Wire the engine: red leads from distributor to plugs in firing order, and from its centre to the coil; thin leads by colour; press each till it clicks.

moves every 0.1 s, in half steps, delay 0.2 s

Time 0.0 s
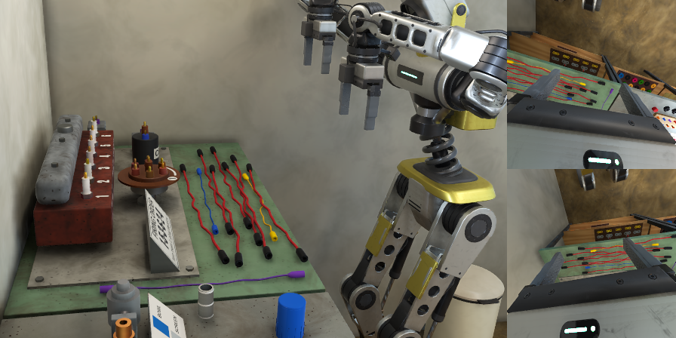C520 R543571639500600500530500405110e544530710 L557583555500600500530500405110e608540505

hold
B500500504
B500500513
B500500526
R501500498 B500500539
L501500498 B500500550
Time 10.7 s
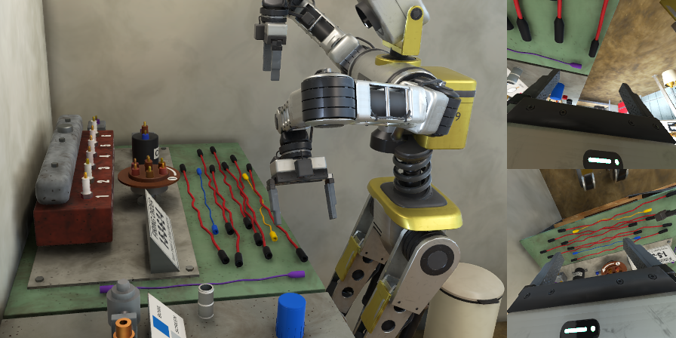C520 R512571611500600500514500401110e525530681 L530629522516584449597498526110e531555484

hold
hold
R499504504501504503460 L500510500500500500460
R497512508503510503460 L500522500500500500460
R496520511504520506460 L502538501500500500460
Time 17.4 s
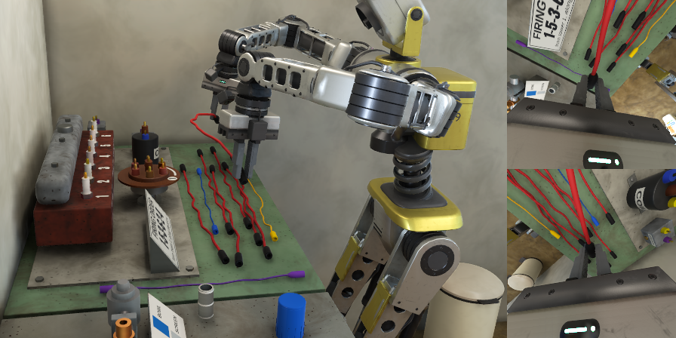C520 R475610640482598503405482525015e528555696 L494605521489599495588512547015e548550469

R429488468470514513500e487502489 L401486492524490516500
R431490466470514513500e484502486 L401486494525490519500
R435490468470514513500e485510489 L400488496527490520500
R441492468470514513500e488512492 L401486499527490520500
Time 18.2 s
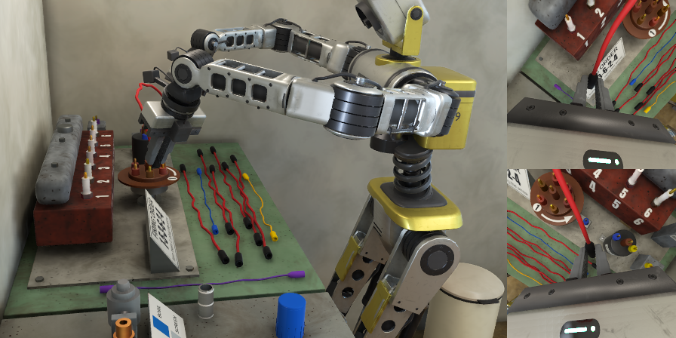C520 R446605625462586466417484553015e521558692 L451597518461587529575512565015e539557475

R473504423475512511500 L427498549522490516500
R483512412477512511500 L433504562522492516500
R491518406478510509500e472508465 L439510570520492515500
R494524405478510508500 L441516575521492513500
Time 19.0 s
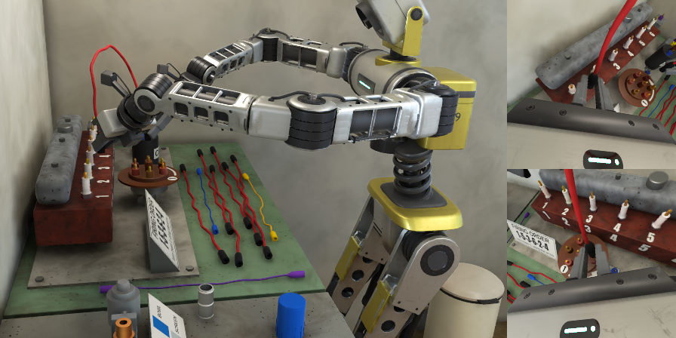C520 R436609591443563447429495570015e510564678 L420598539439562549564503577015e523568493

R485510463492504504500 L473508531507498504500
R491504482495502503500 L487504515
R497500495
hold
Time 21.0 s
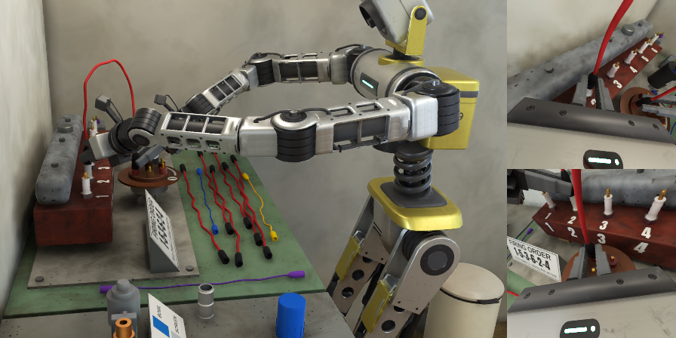C520 R432621577435549442433498574015e505580667 L411609551430549552561502580016e518579508

hold
hold
R498538499 L499550502
R498522499 L499532502
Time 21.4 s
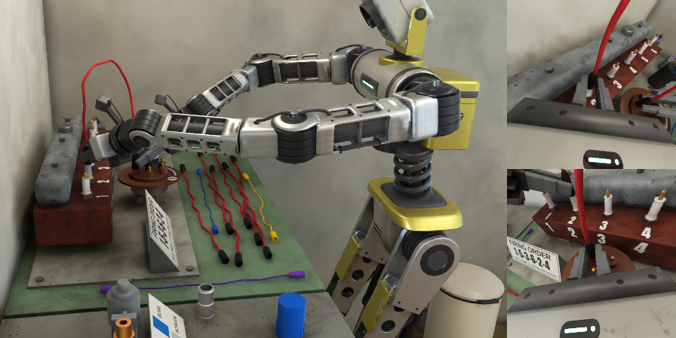C520 R432621577435549442433498574015e505580667 L411609551430549552561502580016e518580508

R498508499 L499514502
R500496500 L499498502
R500494500 L499496502
L499494502
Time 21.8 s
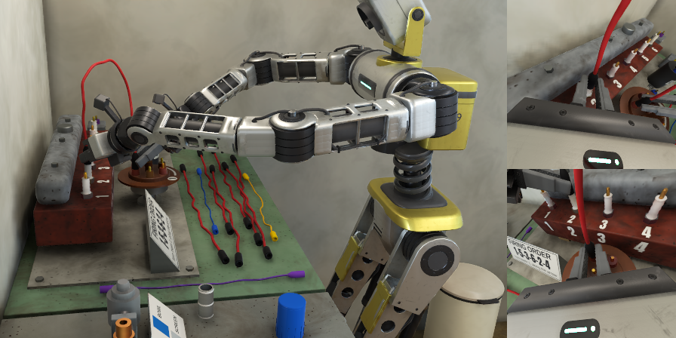C520 R432621577437552443433499574015e505578667 L411609551432552552561501579016e518578507

hold
hold
hold
R502498501500500500500 L502498501500500500500
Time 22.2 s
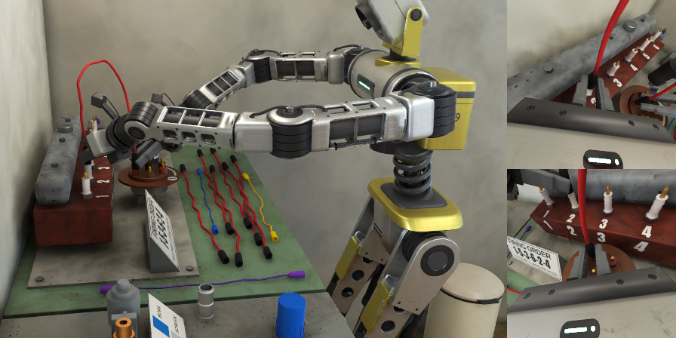C520 R432621577437554444433499574015e505577667 L411609551434555551561501579015e518577508

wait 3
R502498501500500500510 L502498501500500500510
R502498501500500500508 L502498501500500500508
R502502501
hold
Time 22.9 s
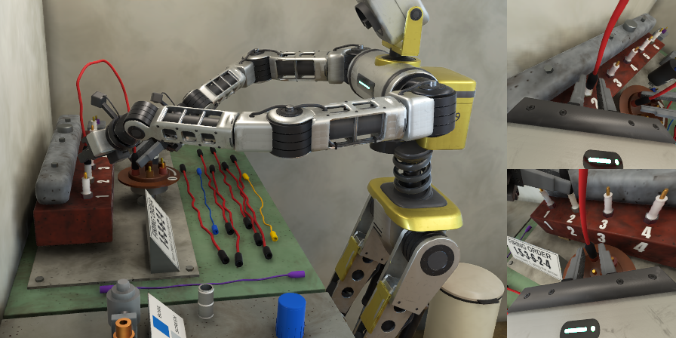C520 R432620577437554444433499574025e505576667 L411609551434555551561501579026e518576508

hold
R504496506 L504496495
R511486510499500502500 L511490491
R523472518506500502500 L525484483496502499500
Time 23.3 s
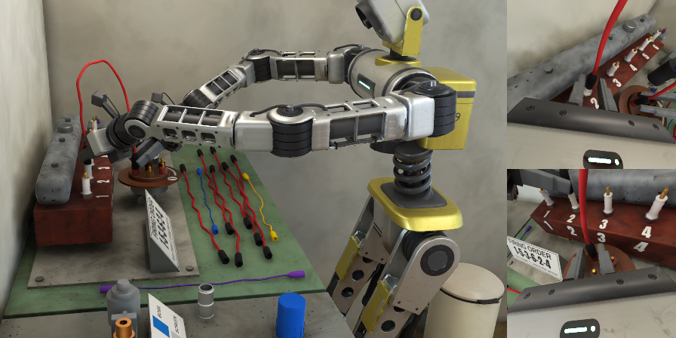C520 R432621577438554444433499574023e505576667 L411609551434555551561501579023e518576508

R535464527513498498500 L539482477491504497500
R543456529520494496500 L549486474484508492500
R549458531528492497500 L555494474478510491500
R549464535533488496500 L557498475475512487500
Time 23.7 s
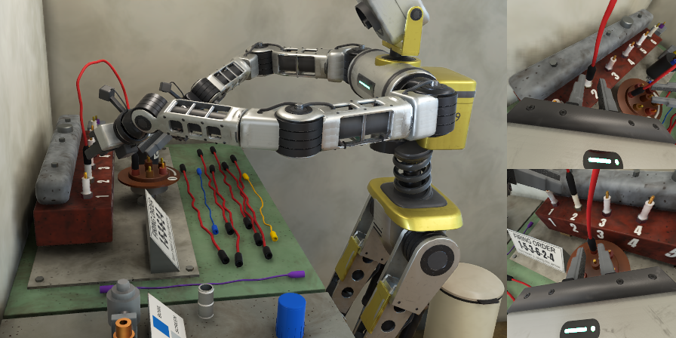C520 R438614582438558446432495573023e507573672 L418605547436559549563504578023e521573499

R549472537536488493500e514442515 L559502475473512487500
R547482541536488493500 L559504480471514486500
R545492542534486492500 L564508479471514486500
R544502546534486492500 L565508482473512487500
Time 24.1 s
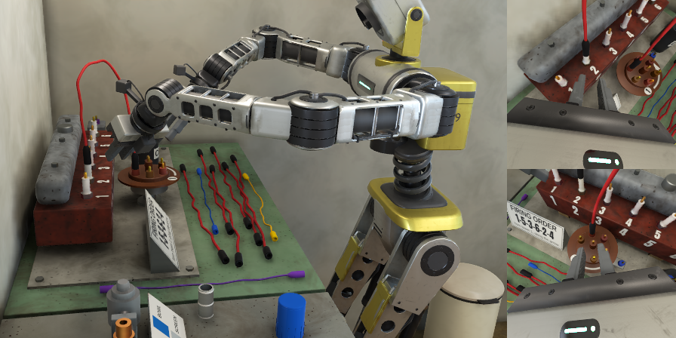C520 R448607589444571458426480564023e510561677 L430605541446573541570513570023e525567490

R543508548534486492500 L567512482473512485500
R540512549534484492500 L567514482473514485500
R538518551532484492500 L568516485473514485500
R538524551533484490500 L570518487473512485500
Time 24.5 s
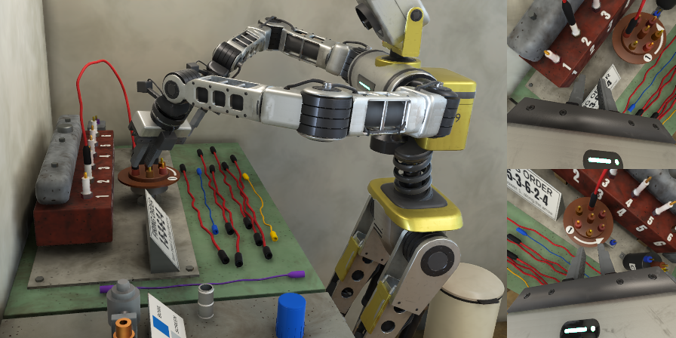C520 R458607600452583472418469549023e513555681 L445607537457586529578518560023e530561485

R537526553533484490500 L572520486473512485500
R535530554533484490500e508490507 L574522487472512484500e511476493
R532532555531486489500e508488507 L574526487472512482500
R530534554531486489500e504498506 L573528489474512483500
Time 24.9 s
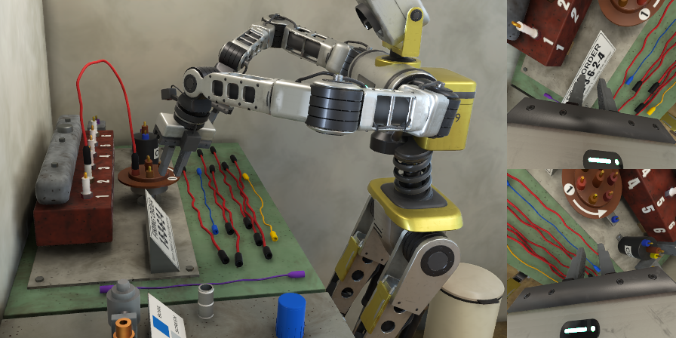C520 R466612611460591488411465530023e515553683 L460611534469594514585521548023e533557481

R528536554534484488500e501502503 L573530489473512485500
R527536553534484488500 L573532491473510485500
R525536552532486487500 L573534491474510483500
R524538554532486487500 L573536491472510482500
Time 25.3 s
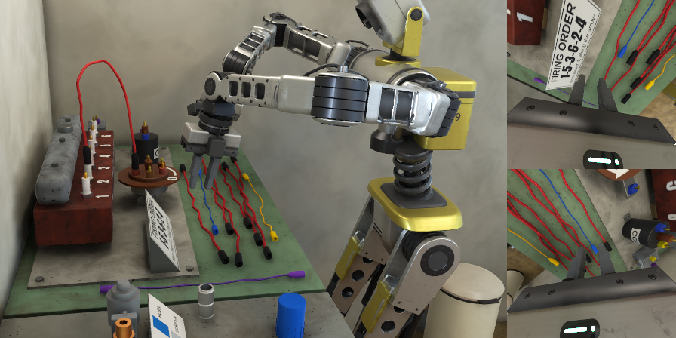C520 R473620623469595507406468510023e517552685 L477617531481598497591519536023e535553480

R522538554532486487500 L571538488472510482500
R520538553532486487500 L570540487474510483500
R519538551532486487500 L566542486474510483500
R517536550532488487500 L562544485472508482500
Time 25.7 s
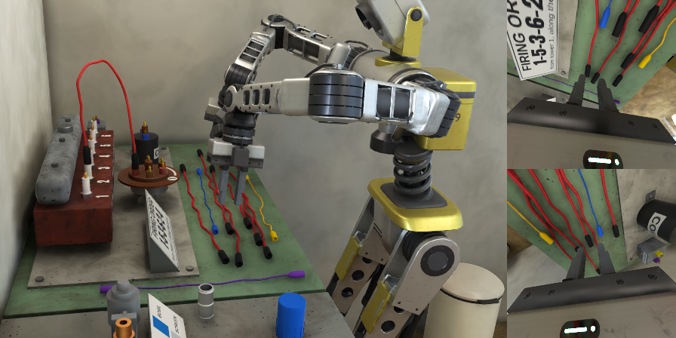C520 R478628635476593527403477493023e516553684 L492625529493597477596513525023e533553482

R515534551532488485500 L558544484472508484500e475508530
R513534549532488487500e488524492 L550542483473508485500
R511532544529488489500e487528487 L542540482475506485500
R508524534522492491500e491518491 L533532484481504487500
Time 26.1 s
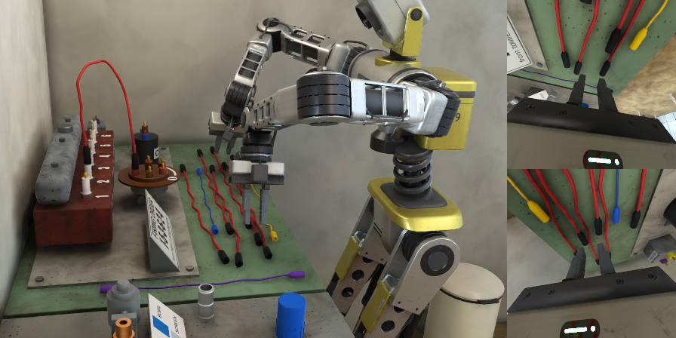C520 R481636646481587546403490479023e514556682 L506635525502591458598506517023e529555486

R505514523515494494500 L521520488488502492500
R504508512508498496500 L510510495492502497500
hold
R500500500502500501500 L500500500
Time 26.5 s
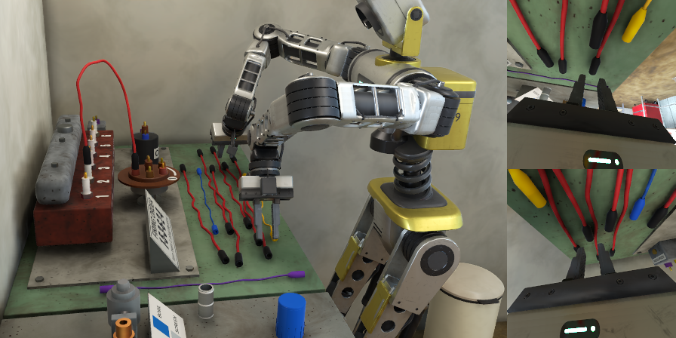C520 R483640653483580558404500473023e512560680 L512641522507584447599500514023e525558491

hold
L500500500
R500508500496500499500 L500504500496500499500
R499516502491500497500 L500510500491500497500
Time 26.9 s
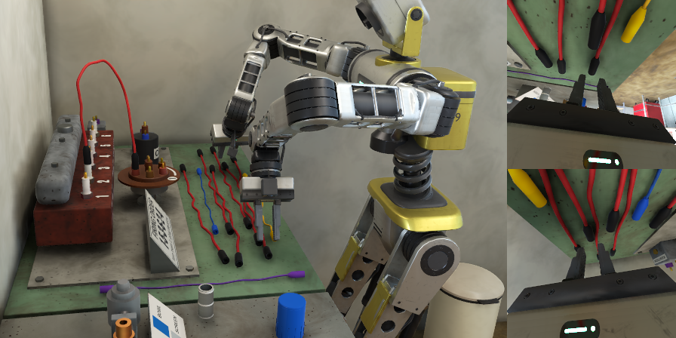C520 R483641653483579559404500473023e511560680 L512641522507584446599500513023e525559492

R499524502489500496500 L500520500488500498500
R503530503490502499500e511528518 L499526502487500500500
R509524503e511530518 L500528500490500499500
R513512504498500499500 L500524500
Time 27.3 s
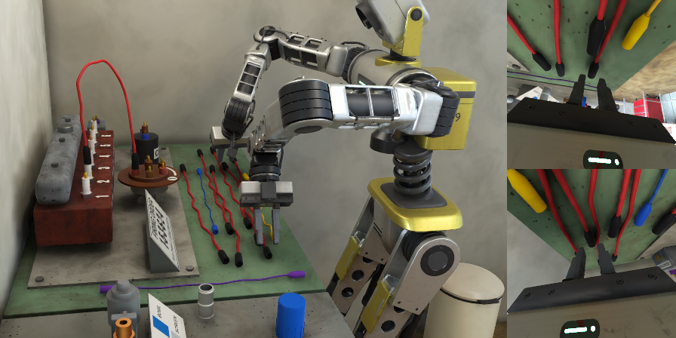C520 R483645653485583554404500473023e513561682 L512644522508580440599500513023e523561495

R510506501 L500516500
R506508500 L500508500
R502510501
R500508500
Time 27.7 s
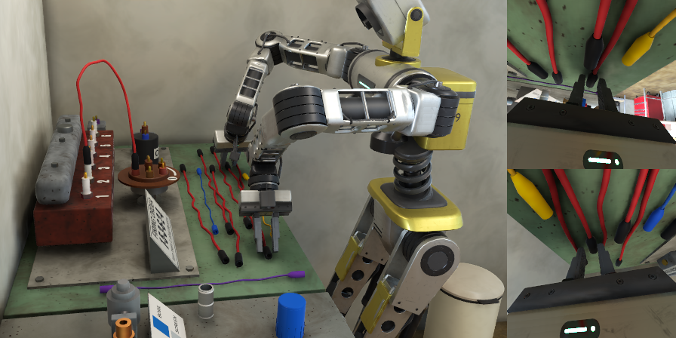C520 R486647654485584553404500473023e514565684 L512648522508578438599500513023e521565499

R500504500
R500502500
hold
hold
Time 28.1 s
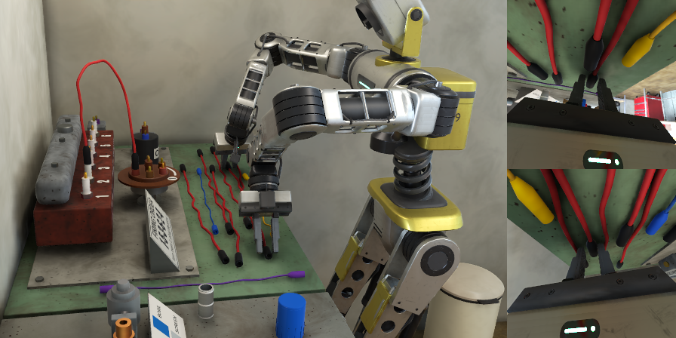C520 R486649654485584553404500473023e514566684 L512648522508578438599500513023e521565499

R500500500500500500477 L500500500500500500477
hold
hold
hold
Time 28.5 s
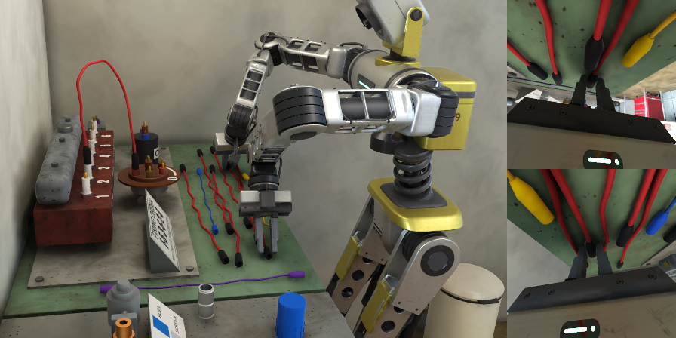C520 R486649654485584553404500473016e514566684 L512648522508578438599500513016e521565499

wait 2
R501490498 L501490503
R499476496 L501476504
R497454495495504503500 L498458506506500502500
R494434492488508504500 L495442509512500502500
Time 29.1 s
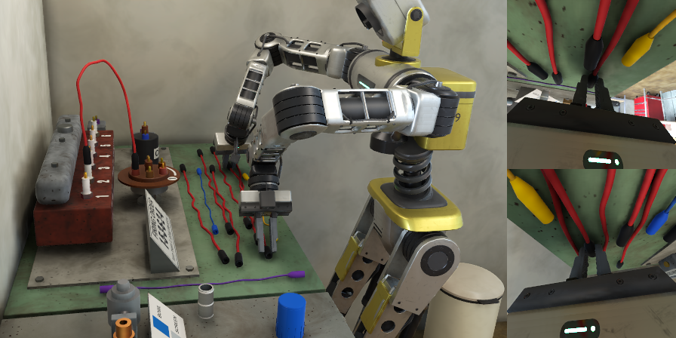C520 R486648654485584553404500473015e514566684 L512648523508578438599500513015e521564499

R488420492483512507500 L494430511520498503500
R480414491478514508500 L489424513526498504500
R468414489473516510500 L484428516528500505500
R456418487471518511500 L481434519530500506500
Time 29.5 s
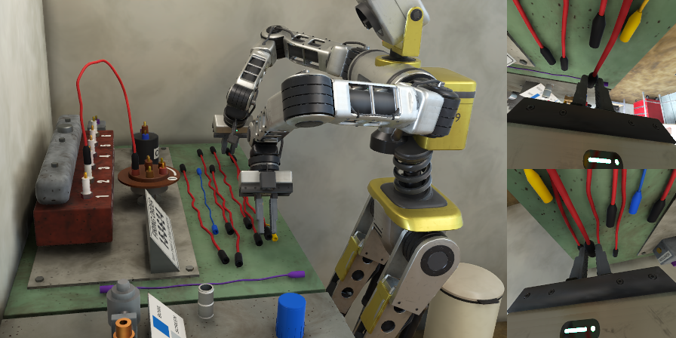C520 R484635652485587546402495479015e518561689 L511636524507583445599500513015e525557493

R444428485471518511500e513478506 L476442521530498504500
R434436484471518511500e504480499 L473448523530498504500
R423446483471518511500e494488492 L468456525530498506500
R417454483471518511500e486492485 L465462528532498506500
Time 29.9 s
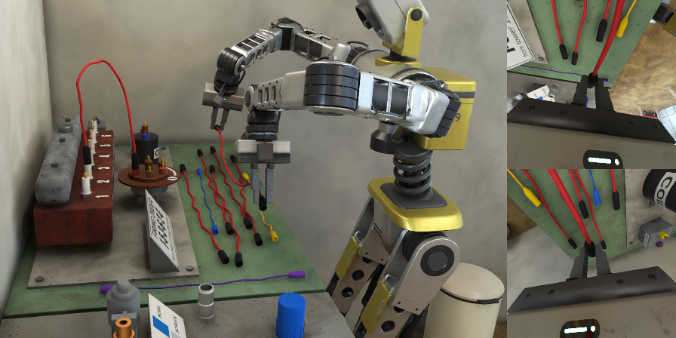C520 R475617650483594529401484494015e524556693 L507621529504594465599501514015e532550484

R413462482471518511500e483494482 L463468530532500506500
R410468480471520511500e477496475 L463474530530500506500
R406474479473518512500 L460478531530498506500
R404478478472518514500 L458482532532498504500
